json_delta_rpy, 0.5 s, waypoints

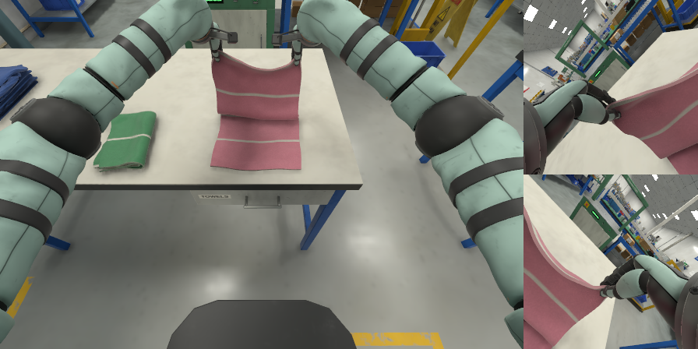R 747 -92 993, 20 1 -98, 98 0 20, 0, tips 12 32 106, 19 42 105, 4 43 106. L 756 121 993, 20 0 -98, -98 0 -20, 0, tips 14 -37 104, 20 -48 106, 4 -42 104. Base. Head 0 46. Camera 169 0 1306, 55 0 -83, 0 -100 0

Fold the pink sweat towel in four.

{"right": {"position": {"x": 1.8, "y": -0.3, "z": 0.9}, "rotation": {"roll": -0.1, "pitch": -0.3, "yaw": -0.1}, "thumb": {"thumb_x": 3.2, "thumb_y": 24.4, "thumb_z": -9.8}, "index": {"index_x": -3.1, "index_y": -13.9, "index_z": -6.4}, "middle": {"middle_x": 0.2, "middle_y": -7.4, "middle_z": -4.1}}, "left": {"position": {"x": 1.8, "y": 0.1, "z": 1.3}, "rotation": {"roll": 0.2, "pitch": -0.2, "yaw": 0.1}, "thumb": {"thumb_x": 0.7, "thumb_y": -17.1, "thumb_z": -7.4}, "index": {"index_x": -3.2, "index_y": 14.5, "index_z": -6.1}, "middle": {"middle_x": 0.3, "middle_y": 2.9, "middle_z": -1.8}}, "base": {"forward": -0.1, "left": 0.0, "turn_left": 0.0}, "head": {"pan": 0.0, "tilt": -0.1}}
